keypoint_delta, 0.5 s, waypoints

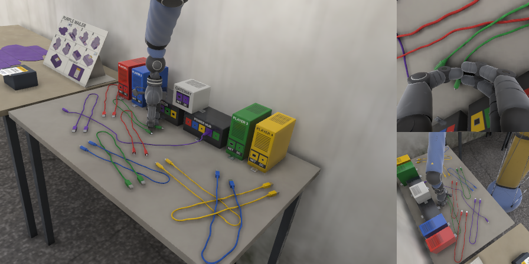R -123 667 1182, 0 99 -12, -2 12 99, 0, tips 0 -11 159, 15 6 159, -15 7 160. Base. Camera 673, 5 50 87, 99 -11 0

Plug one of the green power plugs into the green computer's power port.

R500469500t500505497i500497499m500495498 B500500500
